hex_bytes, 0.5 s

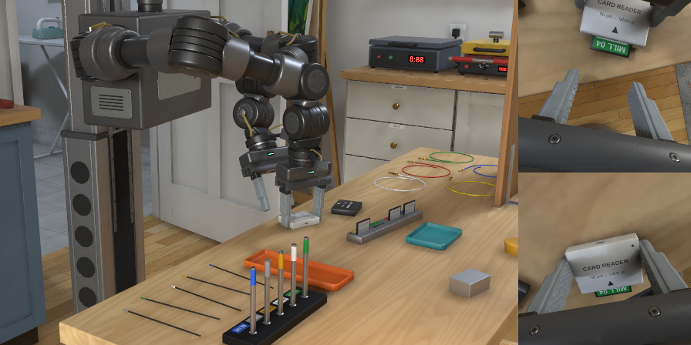R 93 486 1413, -2 100 3, -85 0 -53, 69. L 44 478 1488, 26 87 -41, -85 0 -53, 53. Camera 1301, 0 26 96, 100 -1 0

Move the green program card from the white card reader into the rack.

80080080080080080078E8EF8018C9800800800845
